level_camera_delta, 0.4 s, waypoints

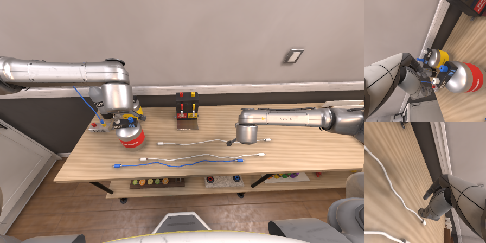R 362 573 422, 57 82 6, -4 -5 100, 17, tips 15 27 134, 17 74 135, 7 47 80, -11 43 71. L -288 381 393, -58 82 2, 4 5 -100, 17, tips 15 -28 134, 17 -74 136, 7 -47 80, -11 -43 71. Base. Camera 664, 0 73 68, 100 0 0

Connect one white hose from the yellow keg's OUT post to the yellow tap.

R500500500500500500499t500500500i500500500m500500500r500500500 L500500500500500500499t500500500i500501500m500500500r500500500 B500402499
